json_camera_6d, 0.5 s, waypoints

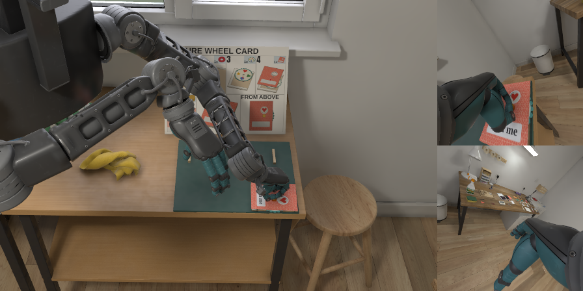R -29 51 1117, -3 72 70, 71 51 -50, 96, tips 15 -12 123, 21 106 124, 4 106 125, -13 107 122. L 172 162 1609, 1 72 70, -87 35 -35, 0, tips 17 -40 104, 20 -50 106, 7 -44 69, -10 -41 61. Base. Camera 1249, 3 -72 -70
{"right": {"position": [-0.029, 0.051, 1.117], "rotation": [0.708, -0.479, 0.518, 0.705, 0.507, -0.496], "gripper": 0.096, "thumb": [0.015, -0.012, 0.123], "index": [0.021, 0.106, 0.124], "middle": [0.004, 0.106, 0.125], "ring": [-0.013, 0.107, 0.122]}, "left": {"position": [0.172, 0.162, 1.609], "rotation": [0.500, 0.603, -0.622, -0.866, 0.354, -0.353], "gripper": 0.000, "thumb": [0.017, -0.040, 0.104], "index": [0.020, -0.050, 0.106], "middle": [0.007, -0.044, 0.069], "ring": [-0.010, -0.041, 0.061]}, "base": [0.000, 0.000, 0.000]}

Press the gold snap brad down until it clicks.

{"right": {"position": [-0.030, 0.051, 1.117], "rotation": [0.708, -0.478, 0.519, 0.705, 0.507, -0.495], "gripper": 0.096, "thumb": [0.015, -0.012, 0.123], "index": [0.021, 0.106, 0.124], "middle": [0.004, 0.106, 0.125], "ring": [-0.013, 0.107, 0.122]}, "left": {"position": [0.169, 0.158, 1.605], "rotation": [0.497, 0.603, -0.624, -0.868, 0.348, -0.354], "gripper": 0.000, "thumb": [0.020, -0.052, 0.099], "index": [0.022, -0.041, 0.100], "middle": [0.007, -0.044, 0.065], "ring": [-0.010, -0.041, 0.057]}, "base": [0.000, 0.000, 0.000]}
